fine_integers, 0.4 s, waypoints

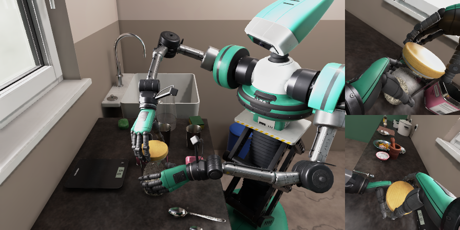R 564 -148 983, -9 29 -95, 94 35 2, 94, tips 15 -11 124, 21 98 125, 4 99 125, -12 96 122, -28 92 108. L 566 -148 882, -1 -89 -46, -100 1 0, 96, tips 14 15 122, 21 -108 123, 4 -106 125, -13 -102 122, -28 -101 104. Camera 960 356 1466, -61 -63 -48, -72 69 0
56414,-14761,98307,-16449,-23741,-2751,9437,1472,-1050,12351,2085,9849,12503,431,9925,12523,-1215,9553,12160,-2766,9232,10810,56603,-14848,88154,15439,-15607,9426,9600,1428,1500,12197,2057,-10817,12324,395,-10562,12519,-1252,-10166,12180,-2835,-10140,10350

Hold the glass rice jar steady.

56355,-14743,97302,-16449,-23745,-2748,7898,1472,2450,12752,1957,7658,12690,506,8726,12523,-1215,9053,12260,-2764,9240,10841,56600,-14809,88189,15449,-15601,9417,9232,1528,573,12491,2092,-10237,12528,400,-10556,12525,-1249,-10171,12175,-2839,-10144,10348
